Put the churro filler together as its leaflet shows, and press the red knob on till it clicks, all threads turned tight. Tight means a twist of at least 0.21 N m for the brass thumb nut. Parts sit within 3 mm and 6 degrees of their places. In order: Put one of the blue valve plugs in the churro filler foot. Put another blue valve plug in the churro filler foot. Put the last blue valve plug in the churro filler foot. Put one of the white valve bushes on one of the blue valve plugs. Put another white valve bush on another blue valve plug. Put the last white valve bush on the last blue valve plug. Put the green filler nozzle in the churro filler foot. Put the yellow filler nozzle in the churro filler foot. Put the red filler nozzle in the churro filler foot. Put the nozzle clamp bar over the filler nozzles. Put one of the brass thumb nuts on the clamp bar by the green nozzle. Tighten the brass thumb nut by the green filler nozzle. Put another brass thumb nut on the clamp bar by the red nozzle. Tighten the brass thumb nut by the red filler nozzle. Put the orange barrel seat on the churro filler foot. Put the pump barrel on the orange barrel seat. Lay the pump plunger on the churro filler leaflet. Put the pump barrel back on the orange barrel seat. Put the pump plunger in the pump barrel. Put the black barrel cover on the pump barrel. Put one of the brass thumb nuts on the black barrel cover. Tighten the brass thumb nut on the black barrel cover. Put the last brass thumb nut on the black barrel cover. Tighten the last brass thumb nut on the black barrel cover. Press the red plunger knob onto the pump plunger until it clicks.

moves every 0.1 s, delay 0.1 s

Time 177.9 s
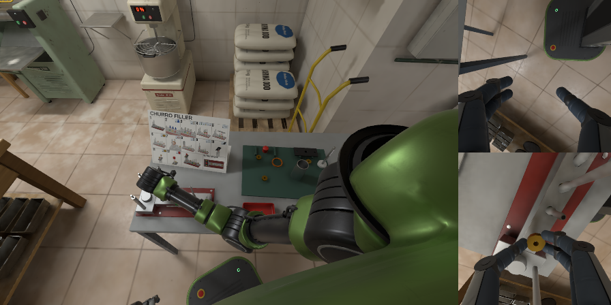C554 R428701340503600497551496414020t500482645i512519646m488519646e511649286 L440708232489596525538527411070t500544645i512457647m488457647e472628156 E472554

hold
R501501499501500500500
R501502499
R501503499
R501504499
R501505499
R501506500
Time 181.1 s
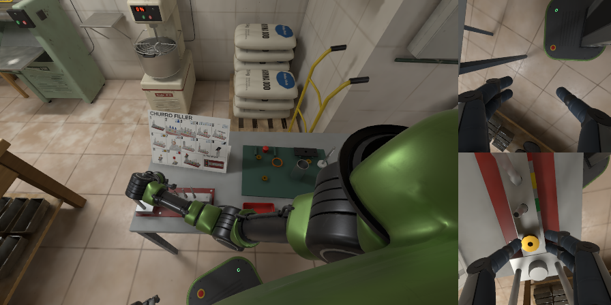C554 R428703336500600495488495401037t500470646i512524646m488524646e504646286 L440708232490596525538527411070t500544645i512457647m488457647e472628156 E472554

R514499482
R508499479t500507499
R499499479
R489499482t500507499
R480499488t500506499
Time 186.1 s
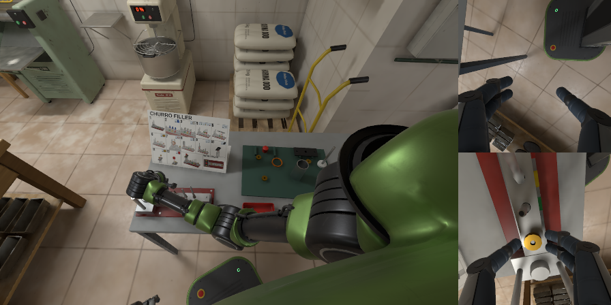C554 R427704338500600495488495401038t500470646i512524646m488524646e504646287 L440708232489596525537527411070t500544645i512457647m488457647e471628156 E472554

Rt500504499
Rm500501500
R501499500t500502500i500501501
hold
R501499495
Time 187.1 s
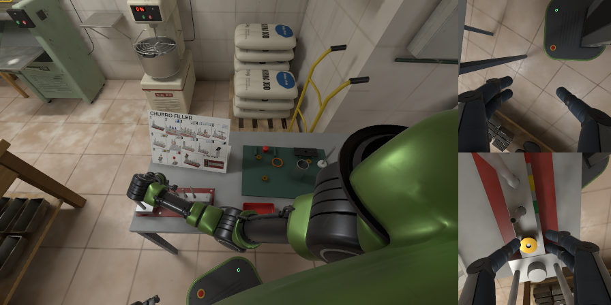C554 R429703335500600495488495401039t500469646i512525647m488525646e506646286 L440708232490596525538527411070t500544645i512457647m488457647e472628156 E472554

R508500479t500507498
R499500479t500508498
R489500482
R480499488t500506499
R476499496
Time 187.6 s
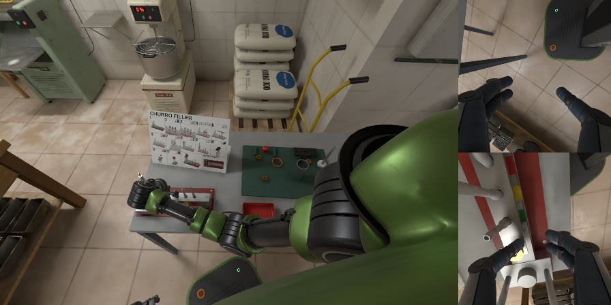C554 R430704329500600495488495401032t500476645i512525647m488525646e509649283 L440708232489596525538527411070t500544645i512457647m488457647e471628157 E472554

R475499504
R480500512t500498501
R486500516t500496501
R495500518t500495501
R504500518t500493502
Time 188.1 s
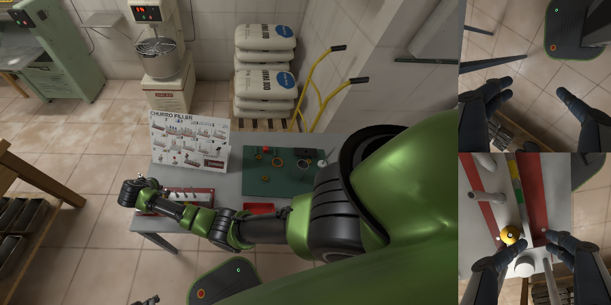C554 R422704331500600495488495401028t500480644i512525647m488525646e502645285 L440709232490596525538527411070t500544645i512457647m488457647e472628157 E472554

R514500515t500492502
R522500512t500491502
R528501505t500490502
R531503497t500492502
R526504488t500496501
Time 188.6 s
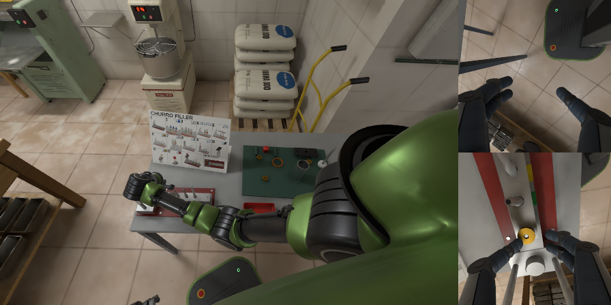C554 R427703336499600496489496401038t500471646i512525647m488525646e504645287 L441709232490596525538527411070t500544645i512457647m488457647e472628156 E472554

R519504483
R508501480t500504500
R499500480t500504500
R489500483t500505499
R481500488t500507499
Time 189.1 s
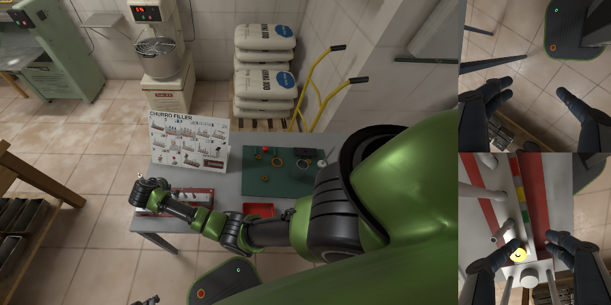C554 R431704330500600495488495401040t500468647i512525647m488525646e509649283 L440708232489596525538527411070t500544645i512457647m488457647e472628156 E472554

R475499496t500507499
R471498505
R477500513t500499500
R484501517
R495501519t500495501
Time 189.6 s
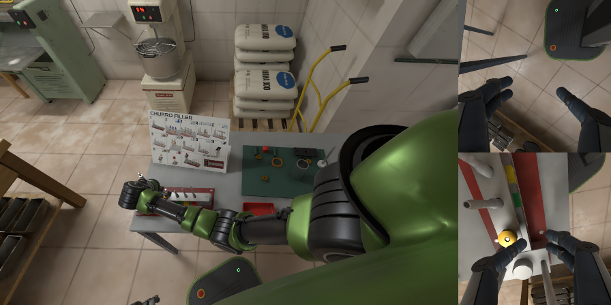C554 R423704330500600495488495401029t500479644i512525647m488525646e503645285 L440709232489596525538527411070t500544645i512457647m488457647e472628157 E472554

R503500519t500494501
R507500515t500493501
Rt500493501
Rt500492501
Rt500494501
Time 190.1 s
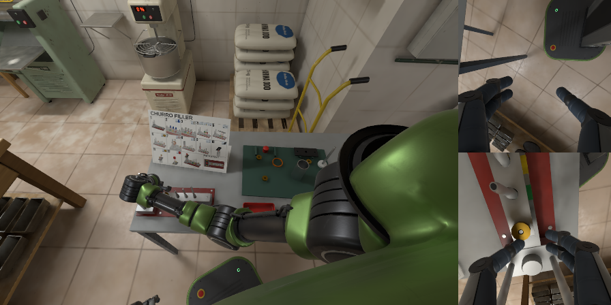C554 R423704335499600495489495401034t500474645i512525647m488525646e501644287 L440708232490596525538527411070t500544645i512457647m488457647e472628156 E472554

hold
Rt500499501
R504499500
R510499501t500501500
R518500502t500502500
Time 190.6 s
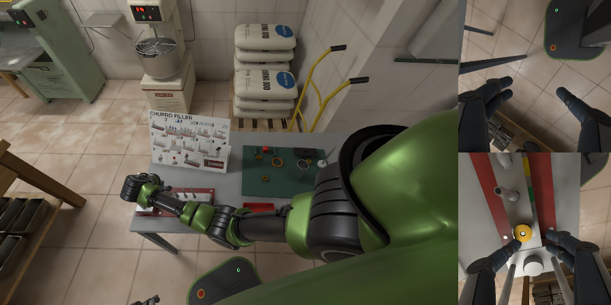C554 R423704335499600495488495401038t500470646i512525647m488525646e501644287 L440708232490596525538527411070t500544645i512457647m488457647e472628156 E472554

R524500500t500503499
R526501495t500505499
R524501488t500507499
R519501483t500509499
R509500479t500510498
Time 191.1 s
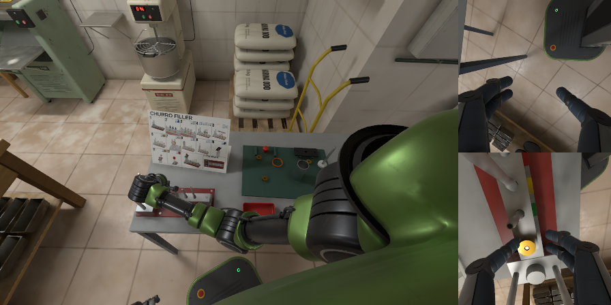C554 R430704334500600495488495401040t500468646i512525647m488525646e507647285 L440708231489596525538527411070t500544645i512457647m488457647e472628156 E472554

R501499479t500510498
R499499483t500507498
R501499489
R507500502t500498500
R510500515t500496501
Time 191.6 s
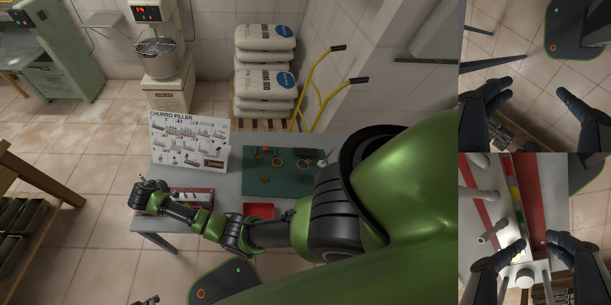C554 R432704328500600495488495401030t500478644i512525647m488525646e510649282 L440709232490596525538527411070t500544645i512457647m488457647e472628157 E472554

R507500525
R499499529
R488499525
R480499519500497500500i500499499
R482501512500480500500t500504499i500496499m500497499
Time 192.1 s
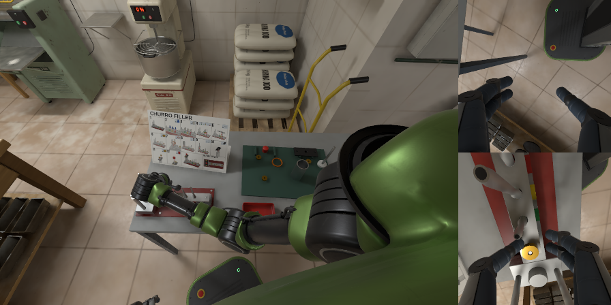C554 R431704337500600495488495401034t500475645i512525647m488525646e508648285 L440708232489596525538527411070t500544645i512457647m488457647e472628156 E472554

R489501508500460500500t500501500i500498500m500498500
R496501504500444501500t500505499i500496499m500496499
R499500502501440501500t500502501i500498501m500498501
R500499501501454502500t500503501i500496501m500496501
Rt500499501i500496501
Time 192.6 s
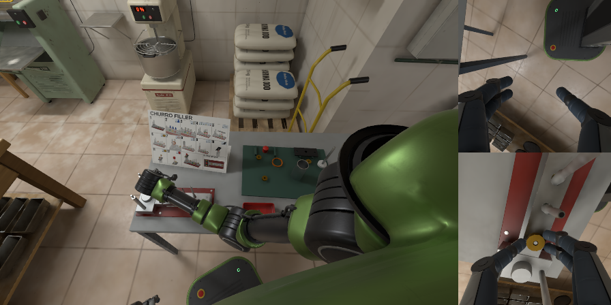C554 R427705339503600495543494410026t500478645i512521647m488522646e509648287 L440708232489596525538527411070t500544645i512457647m488457647e472628156 E472554

Ri500494500m500495500
Ri500499499m500494500
Rt500507498i500494498m500496498
R501500501500503500500t500513496i500490496m500492497
R501499501500517500500t500516494i500486495m500489495
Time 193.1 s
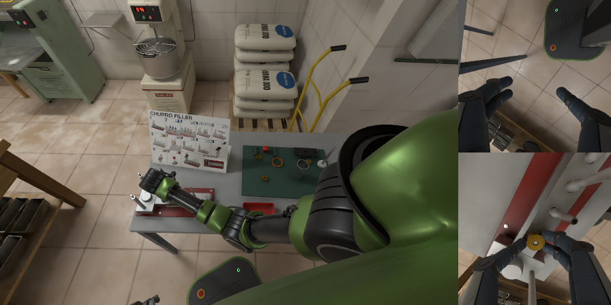C554 R427705339503600496557495418022t500480645i512519647m488518647e512649287 L440708232489596525538527411070t500544645i512457647m488457647e472628157 E472554

R502499501500534500500m500488496
R502499501500552500500
R503499501500565500500
R503499500501569500500
R503499500501566499500
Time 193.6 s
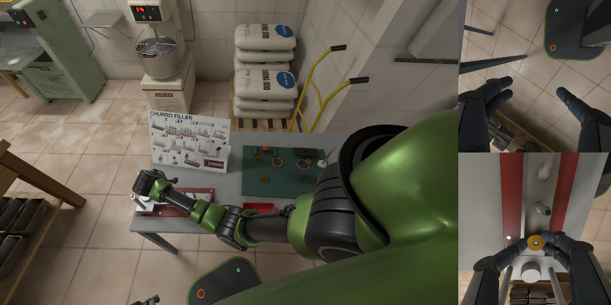C554 R428705339500600494506494400020t500481645i512518646m488519647e507647287 L440708232489596525538527411070t500544645i512457647m488457647e472628156 E472554

R501498501502555500500i500490497m500486495
R499498501501542499500i500493498m500483494
R499498501501526499500
hold
hold
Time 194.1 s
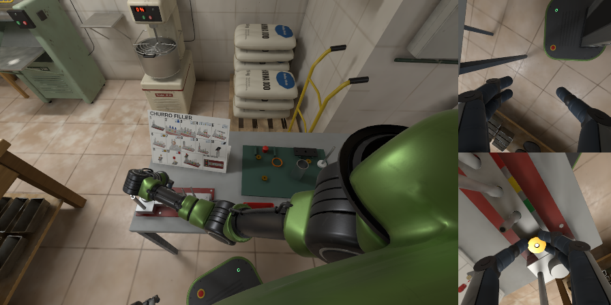C554 R429705339498600496447495415018t500482644i512513646m488521647e499642290 L440708232489596525538527411070t500544645i512457647m488457647e472628157 E472554

R498498502500503501500i500496498
hold
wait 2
Rt500509497i500497499m500486495
Rt500503499i500499500m500495499
Rt500499500i500501500m500501500
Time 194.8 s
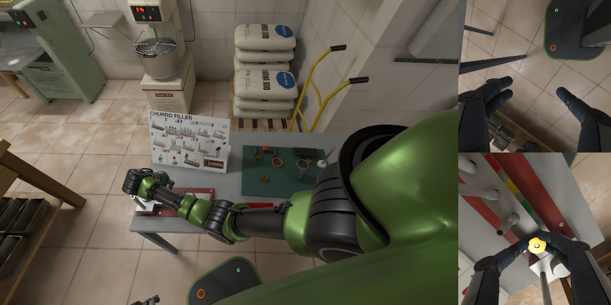C554 R429705339498600496444495418019t500482644i512513646m488523647e498642291 L440708232489596525538527411070t500544645i512457647m488457647e471628157 E472554

Rt500498500i500502500m500502500
Rt500497500i500503500m500502500
Rt500497500i500503500m500502500
Rt500498500i500503500
Rm500500499
Ri500502499
R498499501i500501499
